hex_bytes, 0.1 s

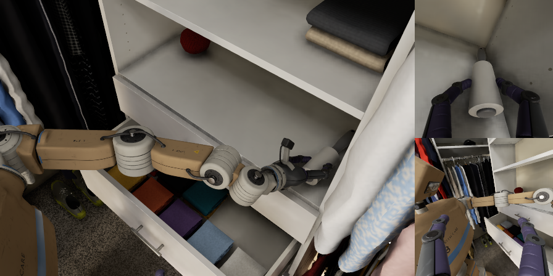R -137 591 187, -37 7 92, 90 25 35, 126, tips 0 -74 146, 0 74 147. L 279 747 544, 79 34 50, 61 -42 -67, 42, tips 0 29 146, 0 -29 146. Camera 1848, 1 77 64, 100 -1 0

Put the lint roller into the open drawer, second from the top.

8008008008008008000008008008008008008008308067867A381A7F1C8F800800800800800800
